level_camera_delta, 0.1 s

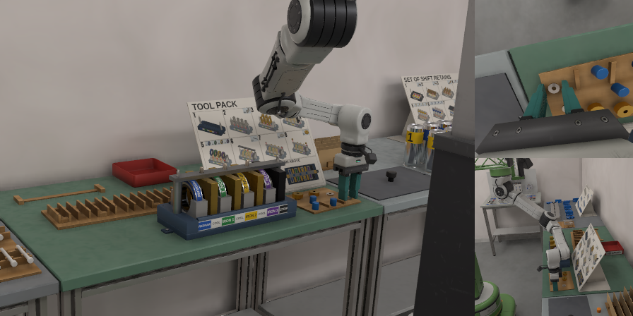R 346 566 1765, -1 100 0, -81 0 -58, 32. Base. Camera 584, 1 26 97, 100 -5 0

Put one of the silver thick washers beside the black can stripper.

R500500500500500500468 B500500500
